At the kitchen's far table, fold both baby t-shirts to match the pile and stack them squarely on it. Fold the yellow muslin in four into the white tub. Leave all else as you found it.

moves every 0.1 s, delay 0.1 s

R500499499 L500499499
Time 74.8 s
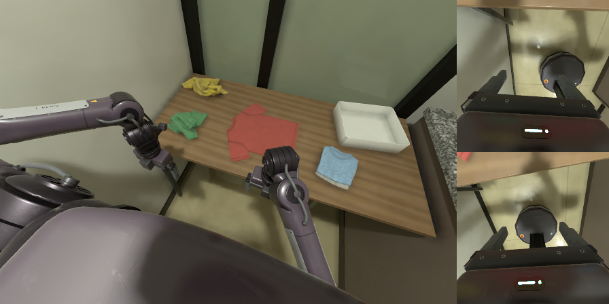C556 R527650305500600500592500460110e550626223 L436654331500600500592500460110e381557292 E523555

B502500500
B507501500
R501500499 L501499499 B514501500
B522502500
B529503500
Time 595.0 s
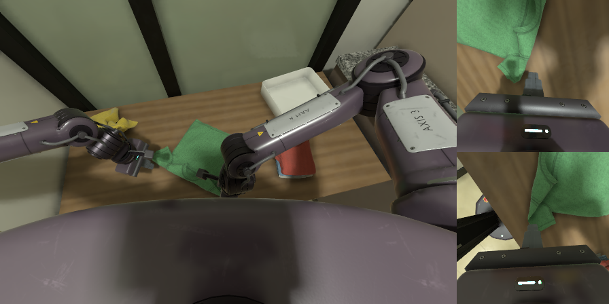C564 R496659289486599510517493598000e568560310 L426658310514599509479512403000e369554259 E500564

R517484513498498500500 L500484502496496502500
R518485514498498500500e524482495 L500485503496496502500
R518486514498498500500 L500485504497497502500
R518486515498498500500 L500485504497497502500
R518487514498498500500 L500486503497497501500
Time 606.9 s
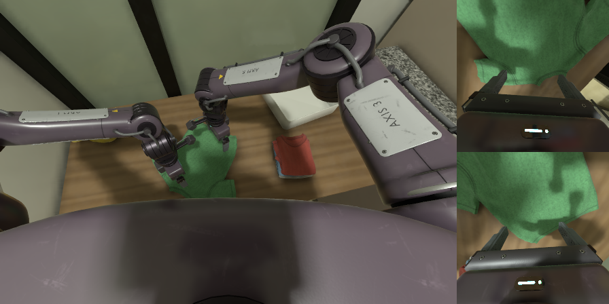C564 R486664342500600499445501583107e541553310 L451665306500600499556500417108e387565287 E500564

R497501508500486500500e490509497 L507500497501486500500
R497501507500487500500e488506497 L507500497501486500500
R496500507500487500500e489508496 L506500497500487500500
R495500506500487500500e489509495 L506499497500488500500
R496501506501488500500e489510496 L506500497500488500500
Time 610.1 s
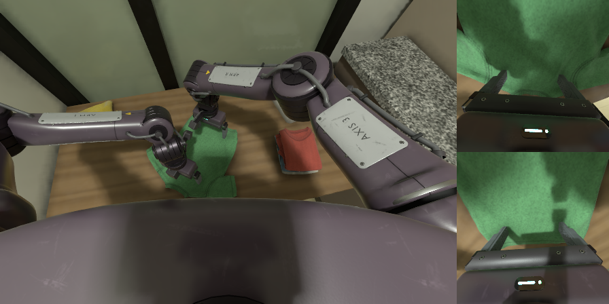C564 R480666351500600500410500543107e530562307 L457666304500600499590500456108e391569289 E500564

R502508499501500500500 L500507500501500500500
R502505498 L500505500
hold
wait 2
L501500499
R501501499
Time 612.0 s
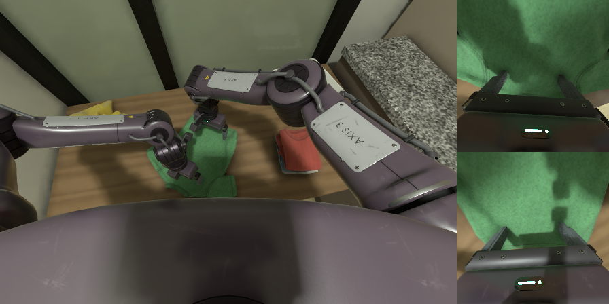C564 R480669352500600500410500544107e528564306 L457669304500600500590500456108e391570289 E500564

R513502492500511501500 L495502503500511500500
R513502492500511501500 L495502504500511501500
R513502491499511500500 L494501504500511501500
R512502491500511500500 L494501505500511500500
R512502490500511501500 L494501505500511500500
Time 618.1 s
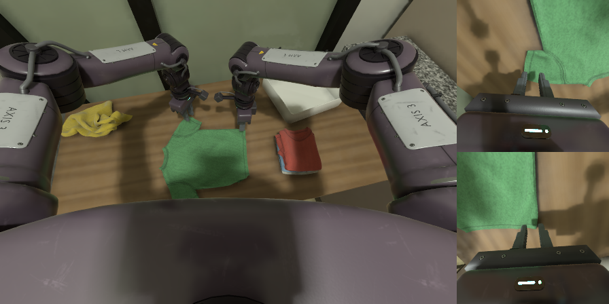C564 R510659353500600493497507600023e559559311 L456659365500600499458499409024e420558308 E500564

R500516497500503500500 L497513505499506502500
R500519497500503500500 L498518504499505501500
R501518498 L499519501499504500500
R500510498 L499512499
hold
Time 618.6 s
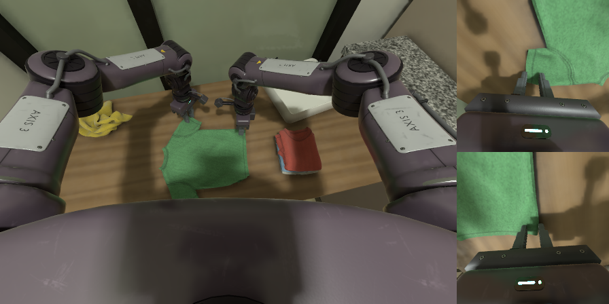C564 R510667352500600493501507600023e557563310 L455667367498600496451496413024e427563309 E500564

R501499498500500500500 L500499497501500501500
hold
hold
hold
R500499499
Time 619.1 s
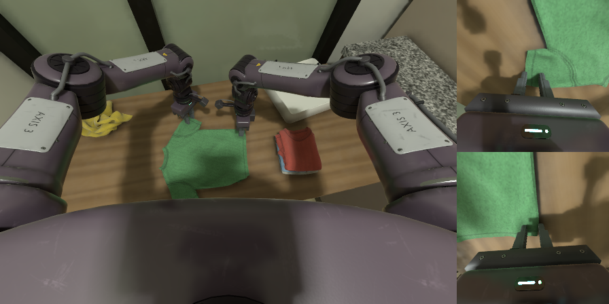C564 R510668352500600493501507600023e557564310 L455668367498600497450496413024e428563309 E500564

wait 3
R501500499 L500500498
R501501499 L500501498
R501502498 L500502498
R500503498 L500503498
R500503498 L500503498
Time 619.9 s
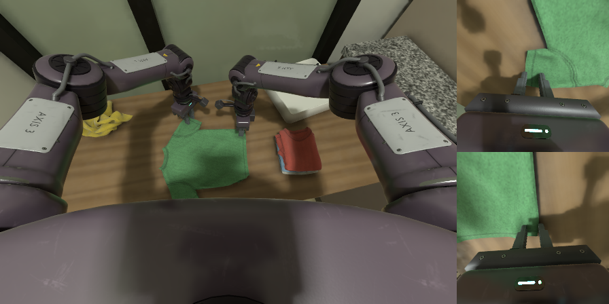C564 R510669352500600493501507600023e556564310 L455669367498600497450496413024e428564309 E500564

R500503498 L500503497
L500504497
hold
hold
R500504498
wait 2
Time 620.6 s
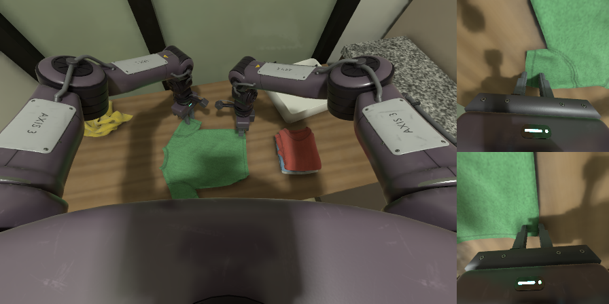C564 R510669353500600493501507600023e556565310 L455669368498600498450497413024e428564310 E500564

R501503497499500500495 L499504497499500500494
hold
R500503496500500500490 L499503496499500500490
L498503495
R500503495499500499490 L498503495500500500490
R501502496499500499495 L498503494500500501495
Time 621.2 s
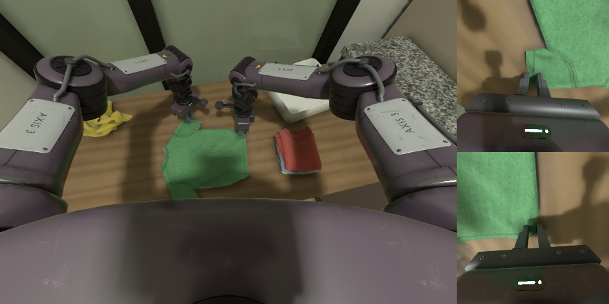C564 R510669352500600494501506600014e556565310 L455669367498600498450497413014e427564309 E500564

R501502495500500500493 L498503495499500501494
R501503495 L498503495
R501503496 L499502495499500500495
R501503496 L498502495
R501503497
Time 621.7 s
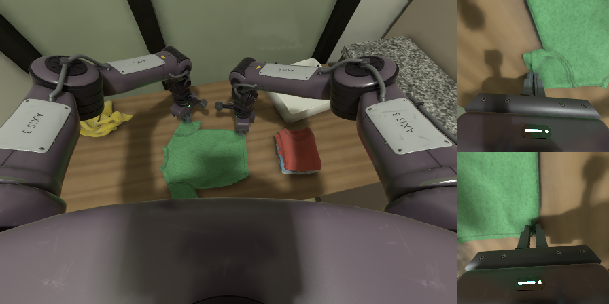C564 R510669351500600493501507600005e557565310 L454669366498600497450497413001e426564309 E500564

L499503496
hold
L499502497
hold
R501504497
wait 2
R501502497 L500499495501498501500
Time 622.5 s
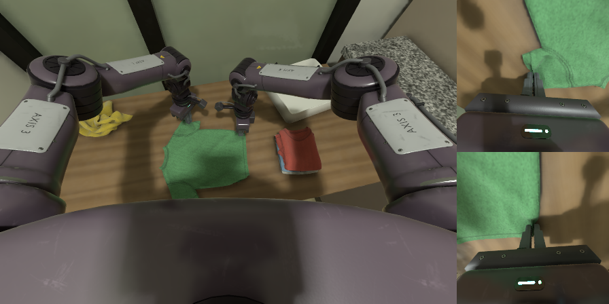C564 R510669351500600494501506600005e557565310 L454669366498600497450497413001e425564309 E500564

R501501496501500500500 L500495494502497500500
R501499496502500500500 L500491494502497500500
R501498495503500500500 L500488494502496500500
R501496496503499500495 L501488493503495500500
R501495496503499500500 L501488491503495500500
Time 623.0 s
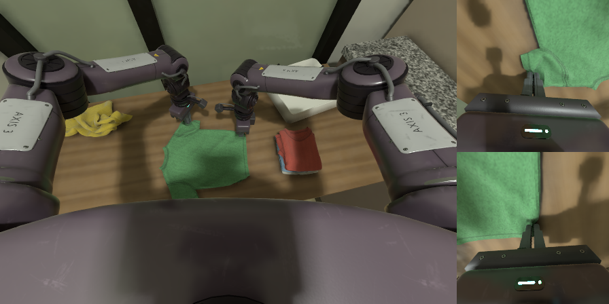C564 R510669349500600497501503600004e560564309 L454665363498600501456500410001e420562308 E500564

R501495496504500500500 L501487491503495500500
R501494496504500500500 L500487491503495500500
R500494496504500500500 L500487489504494500500
R500494496504500500500 L501486488504493500500
R500494495504500500500 L501486487504493500500
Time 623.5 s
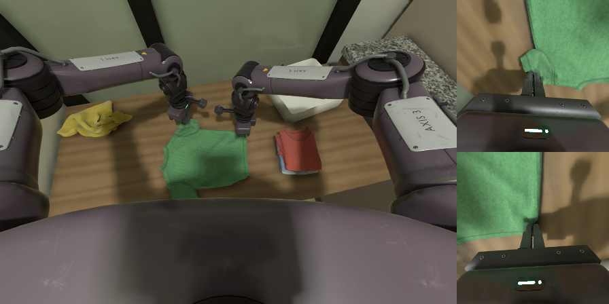C564 R510666347500600505501495600003e566562309 L454658358498600508467507406001e408558304 E500564

R501494494504500500500 L501486486505493500500
R501495494505500500500 L501487485505493500500
R501495494505499500500 L501488484504492500500
R502495493506499500500 L501488482505491499500
R501495493506499500500 L502489481506490499500
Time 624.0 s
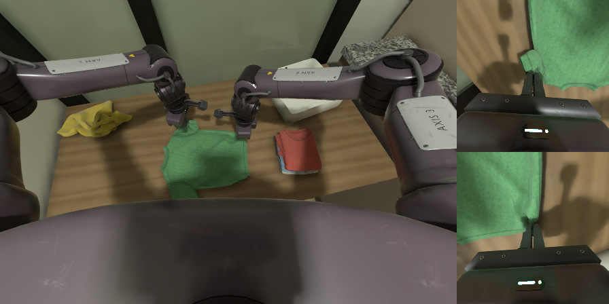C564 R510663345500599513500487599003e570561309 L455652351496599516480515403001e402556301 E500564

R501495493506500500500 L501490480507489500500
R501495492507500500500 L501491479506489500500
R501497492507499500500 L502494479506490500500
R501498492506499500500 L502497479506490500500e498501498
R500500492506500501500 L501501479506490500500e500502499
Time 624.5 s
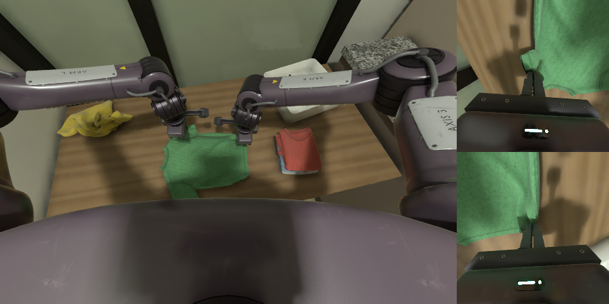C564 R511661341500597526499474597003e575560308 L455647339492596528502528404001e395556296 E500564

R500501493506500501500 L501504480506491500500e500504500
R501501493506500500500 L501507480505491500500
R501500493506499500500 L501507482505491500500
R501501493505499500500 L502508482505492500500e508501506
R501502493505500500500 L502509483505492500500e511497509
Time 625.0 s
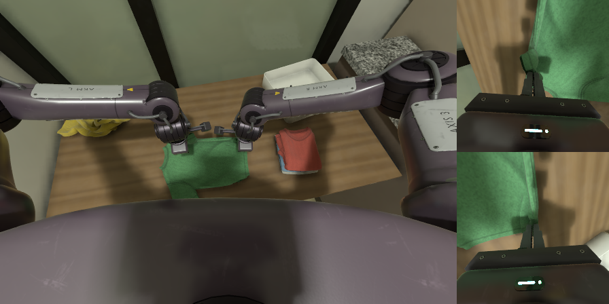C564 R511662338499594535498465593003e577560307 L455650330488593535516537408001e396558296 E500564

R501502494505500500500 L501509484505492500500
R500502494505499500500 L501511485504493500500
R500503494505499500500 L501512486504493500500e514506508
R501504495504500500500 L500512487504493500500e517501510
R501503495503500500500 L501511488504494500500e515506507
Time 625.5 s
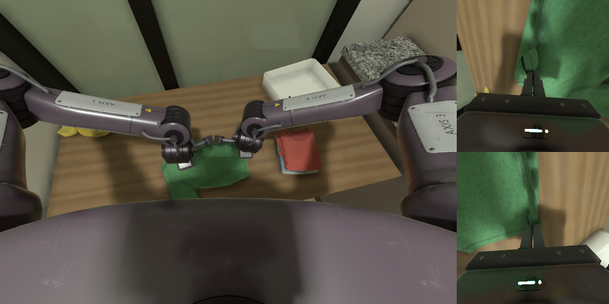C564 R511663335499590544498456590003e577563307 L456657321482589541530545416001e404560302 E500564

R500503495503500500500 L501511488503495501500e513510506
R500503496503500500500 L500512489503496500500
R500503496503500500500 L500512490503496500500
R500503496503500500500 L501511491502496500500
R500503497 L501510492502497500500
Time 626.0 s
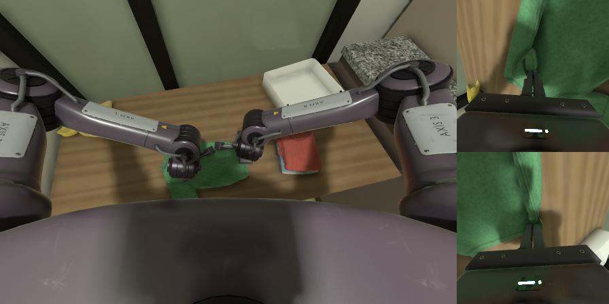C564 R511666333499587549498451587003e577564306 L456664316478587544537549421001e409566303 E500564

R500502498501499500500 L500506494
hold
hold
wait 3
L501499500
R499500500
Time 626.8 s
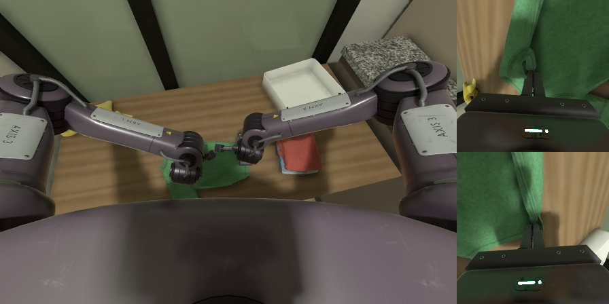C564 R511666333499587549497451587003e576565306 L456666315478587545538550422001e410568303 E500564

hold
L500500499
hold
R500499499500500500515 L500499499500500500516
L500499499
hold
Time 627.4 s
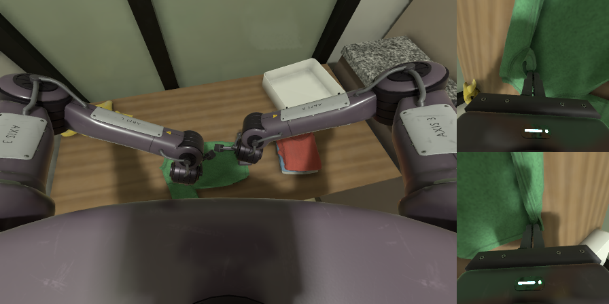C564 R510666333499587549497451587003e576565306 L456666315478587545538550422002e410568303 E500564

hold
hold
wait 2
R501499496499501500500e498498501 L501499496499500500500
R501499492498501500500 L502499493498500499500
R501499491497500500500 L503499491497500498500
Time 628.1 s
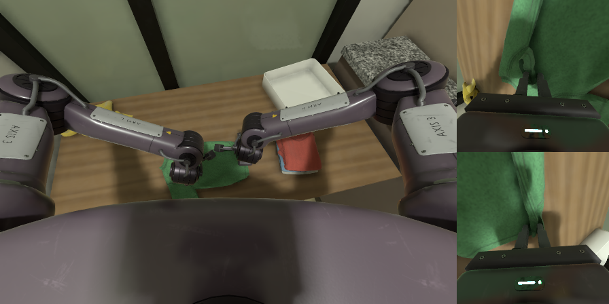C564 R510666332499588548498452587018e576565306 L456666314478587544538549421017e410568303 E500564

R501499491497500500500 L503499491497499498500
R501498491497500500500 L502499491497499498500
R501498490496500500503 L502499491497500498503
R500497490495500500503 L502497491496500498500
R499494490494499500503 L502495491494500498500
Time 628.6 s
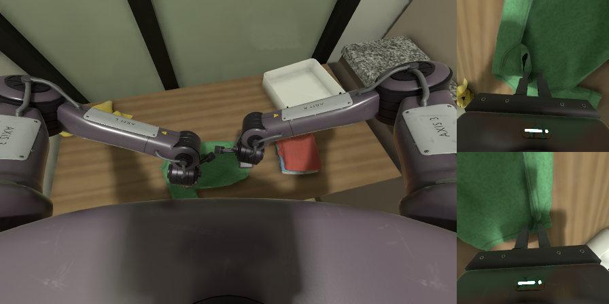C564 R511666327499591541498459591018e577565306 L457665309482591537540542419017e407567302 E500564

R500488491493498500503 L502489491493499497500e488489498
R500482492491497499506 L501483491492499495503e488480496
R499482491490497499500 L500482491491499495500e484480494
R498485489491496499500 L500485490491499496500
R498491487492494499500 L500492486493498496500
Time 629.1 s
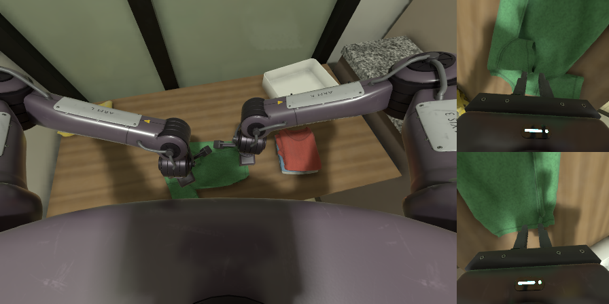C564 R510659323498596527493473596021e579560306 L458659305488596524544527414023e401561300 E500564

R498497485494493499500 L500497483494496496500
R499500482495493499500 L501499479494495497500
R499500480495493499500 L501500476495496497500
R499500479495493499500e497499501 L501500474495496497500
R499500478495493499500e496499501 L501500472495496497500
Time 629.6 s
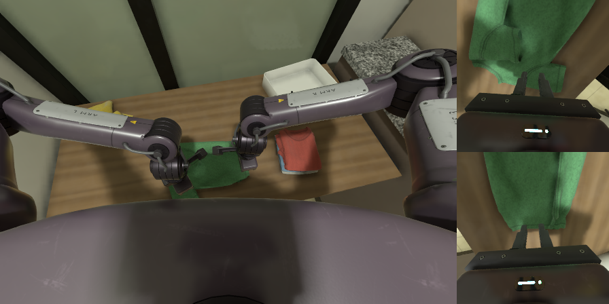C564 R509657313497599515478485596024e578559307 L458657293494599511552513416023e395561296 E500564

R499499478496494499500e497500501 L500500472496497497500
R500499479496495499500e498500501 L500499472496497498500
R500500480496495499500 L501499473496497498500
R499500482497496500500 L501500476497498498500
R499500489498498500500 L501500486498499499500
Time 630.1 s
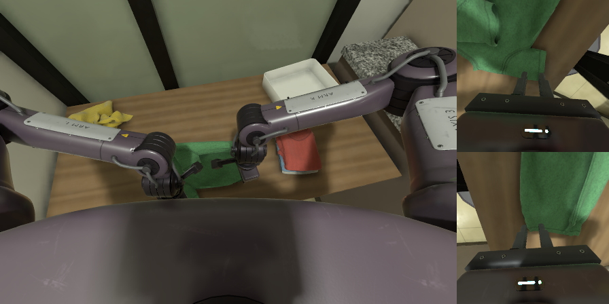C564 R509657302498600507468492595024e577559307 L458657279498600504557504418023e392563293 E500564

R500499496 L501499495
hold
hold
R490501496500502500500 L501504498
R479503492500505500500 L502509497500501500500e504503502
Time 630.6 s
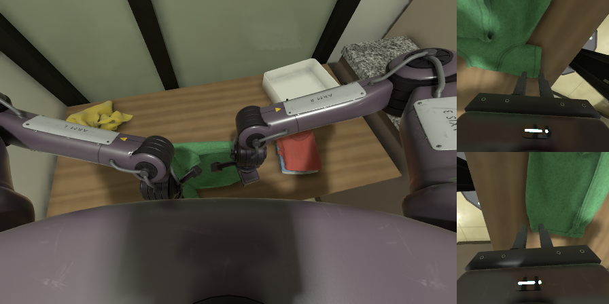C564 R508657301498600507469493595024e577559307 L458657278498600503557503418023e392564293 E500564

R476506491500507500500 L502512497500502500500
R477509492501508500500 L502513498500502500500
R484512494501508500500 L502513498500501500500
R492514496500507500500 L501513498
R497517498 L501512499501501500500
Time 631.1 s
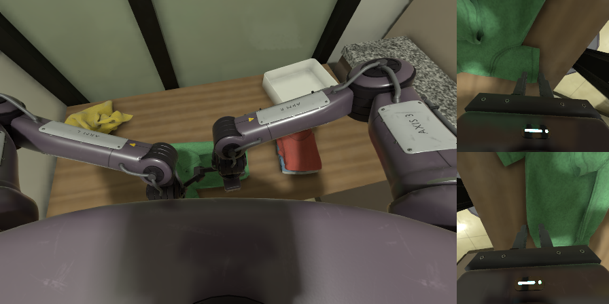C564 R497663297499600507483493598024e563567309 L459665277498600503555503417023e394568293 E500564

R500517499 L501510499
R501510499 L501505500500500500500
hold
hold
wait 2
R500500499
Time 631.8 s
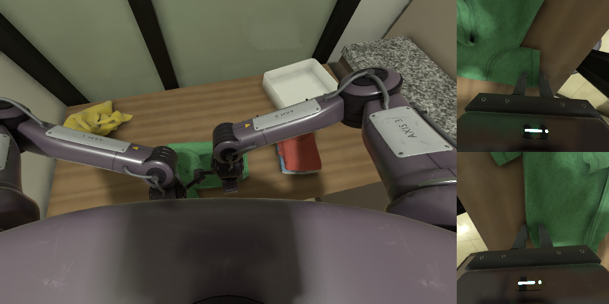C564 R496668297499600507483493598024e563569309 L459668277498600503555504417023e394569293 E500564

R500501499 L501500499
R501502499 L500501499
R501503499 L500502499
R501503499
R501502500 L501501499
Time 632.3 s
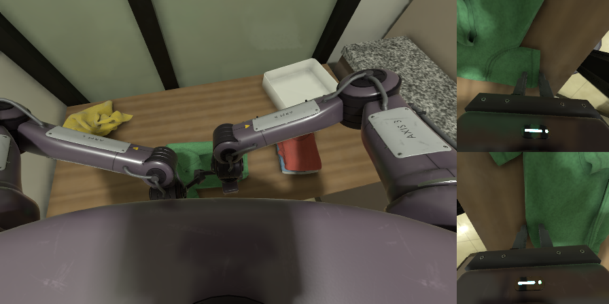C564 R496669297499600507483493598024e562570308 L459669277498600503555504416023e394569292 E500564

R501503500 L501501499
L501501499
L500502499
L500502500
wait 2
R501502500500501500494 L500502500500500500495
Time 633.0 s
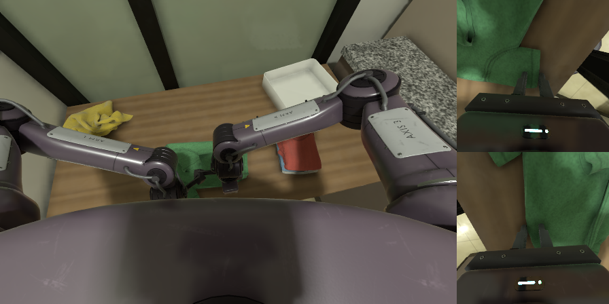C564 R496669298499600507483493598024e562570309 L459669277498600503555504416023e394570293 E500564

hold
R500502501500500500490 L499502501500500500490
R500502502 L499501502
R500502502501500500490 L499501502500500500490
R501502501501500500495 L499502501
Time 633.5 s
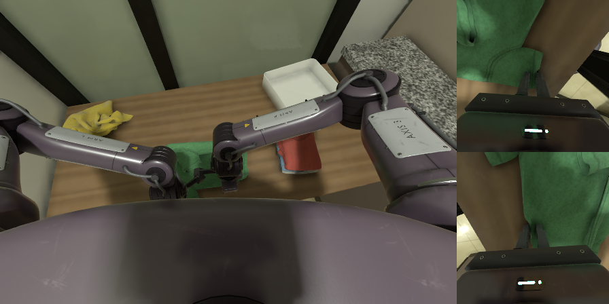C564 R496669298499600507484493598014e562570309 L458669278498600503555503416009e393569292 E500564

R501502501500500500493 L499501501501500500497
L498502501
R501502502 L499502501
R501502502500500500494 L499502502
R501503501 L499502502
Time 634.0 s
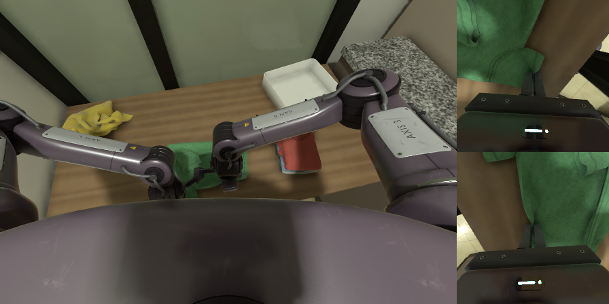C564 R496669299499600507484493598005e562570309 L458669278499600503555503416004e392569292 E500564

hold
R501502500
hold
hold
L500501500
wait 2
R501499500499501500500 L500497501499501500500
R501496501 L500493503498503500500
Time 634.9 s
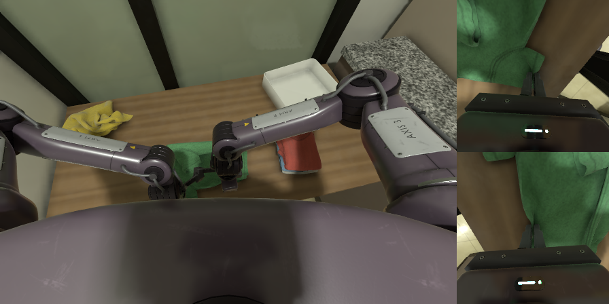C564 R496669299499600507484493598004e562570309 L458669279499600503554503416004e392569292 E500564

R501494502498502500500 L500489505498504499500
R501492502498502500500 L500487505498505499500
R501491502498502500500 L501487505498505499500
R500491501498502500500 L501487506498505499500
R500491503497501500500 L501486508497505499500
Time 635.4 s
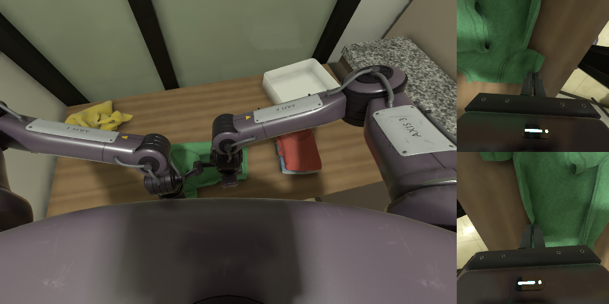C564 R496665301499600503488497599004e563568309 L458662282501600498546498411004e390564291 E500564

R501492503497501500500 L501486510497506499500
R501492504497501500500e500491502 L500486512497506499500
R501492504496501499500e498489503 L500485513497506499500
R501492504496501499500e497488503 L501486514496506499500
R500493504496502500500e498490502 L500487514496507499500
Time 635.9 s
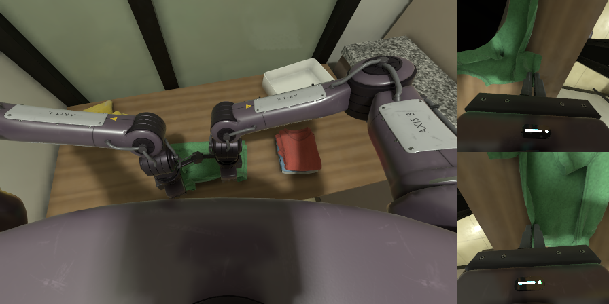C564 R496661303500600496489504599004e563563310 L457654289502600492536491407003e388558290 E500564

R500493505496502500500e500494501 L500488513497507499500
R501493504496501500500e499495501 L501489513497506499500
R501493504496501500500e499495501 L501490513496506499500
R501494505497501500500e498496501 L500491512496507499500
R501494505497501500500e498496501 L500492511497506499500
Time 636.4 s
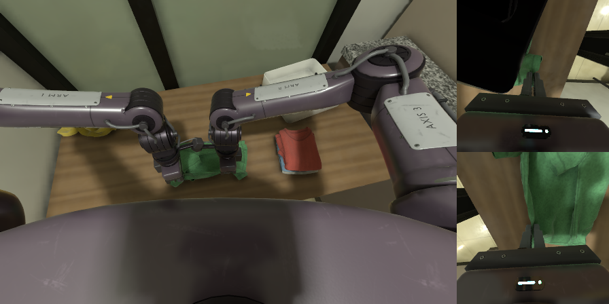C564 R496657306500599488492512599004e563560310 L457649297503599484523484404003e389553291 E500564

R501494505496502500500e497494501 L501493511497506500500e507488508
R500494505497502500500e497493501 L501493511497506500500e509485510
R501495504497501500500e494492502 L501494510498505500500e508488507
R501496503497501499500e495491501 L500495509498505500500e507493506
R501496504498502500500e495491501 L500496508497505499500e507495504
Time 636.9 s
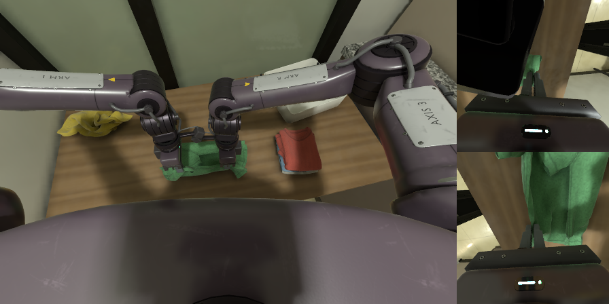C564 R496654309501598482495518598004e562556311 L457646302502598479514479403003e392548294 E500564

R500496504498502500500e496492501 L501497507498504499500e507496505
R501497503498501500500e496494501 L501498505498503500500e508494506
Re497497501 L501498503499502500500
R501499500
hold
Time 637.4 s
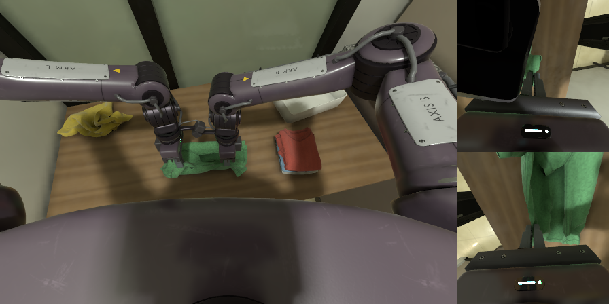C564 R496654311501598479497521598004e560553311 L457645306502597476508476403003e395546296 E500564

R500499499
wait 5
R502500498
hold
hold
hold
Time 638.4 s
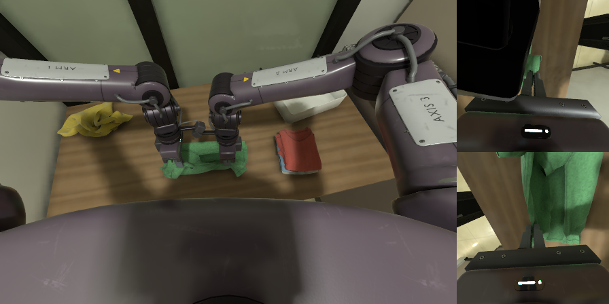C564 R496654310500598479497521598004e560553311 L457645306502597476508476403003e395546296 E500564

R501499501498497501500 L500500503499502499500
R501499503497494503500 L500500506498503499500
R500499504496493503500 L501501508498504498500
R501500504496492503500 L501501510498504498500
R501500504495491504500 L500502510497504498500
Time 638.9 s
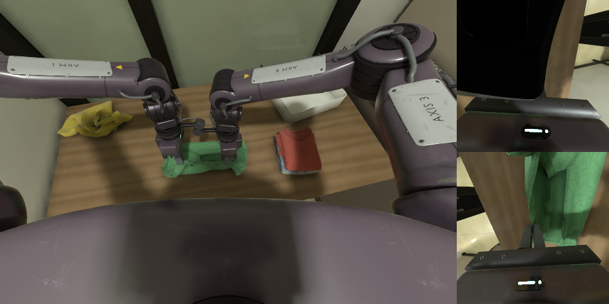C564 R496654312499596474485526595004e560553311 L457646310503596472502472404003e396546297 E500564

R501500505495490504500 L500504511497505497500
R501501505495490504500 L501505512497505497500
R501501504494490505500 L501505513496505497500
R501501504493489505500 L501506513496506497500
R501501505493488504500 L500508514496506498500
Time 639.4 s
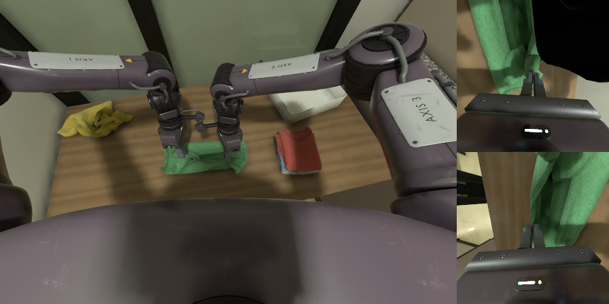C564 R496654315497593464467533588004e558553311 L457648316505594466492466406003e400547300 E500564

R501503505493488503500 L500510515496505498500
R502504505493489502500 L500511515495505498500
R502505504493489502500 L500513514495505498500
R501506503493490502500 L500514513496505499500
R501507500494493501500 L501513512496505499500
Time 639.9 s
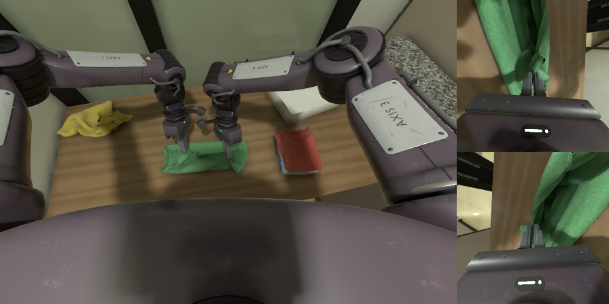C564 R496657318502586449445544572004e542555310 L456656325505590456480457412003e414552307 E500564

R501507498496497500500 L501512510497505499500
R501508496497503498500 L501512509498504500500
R501510494498507497500 L500512507498503500500
R501510492498508496500 L500510506498503500500
R501510492498507496500 L500509505498503500500
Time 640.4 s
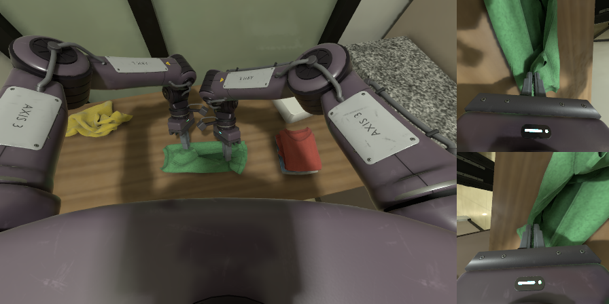C564 R496662317503583444451550571004e537561309 L456663331502587450473453416003e427558310 E500564

R500505495499504498500 L501505503
R501501497
hold
hold
hold
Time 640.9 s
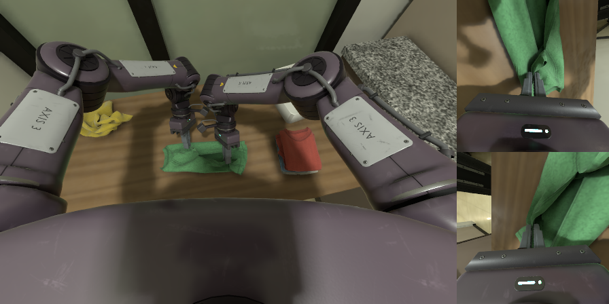C564 R496664316502582443455552573004e536563308 L456664332502586450472452417003e431560310 E500564

hold
hold
hold
L501499497
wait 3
R502497497502502500500 L500493494501499500500
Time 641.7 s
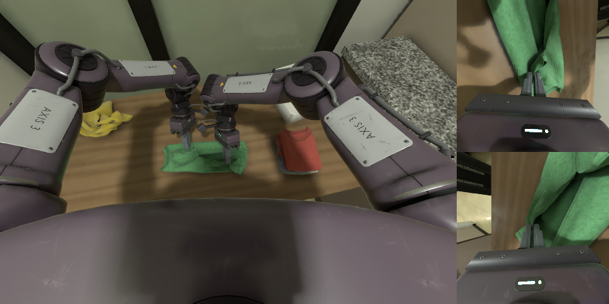C564 R496664316502582443455552573004e536563308 L457664332502586450472452417003e430559310 E500564

R502495496503503500500 L500488490503497500500
R502494495504503501500 L500486489503496500500
R501493495505503501500 L500485488503496500500
R501494496505503500500 L500485487504496501500
R501494495505504500500 L501486486504496501500e479489493
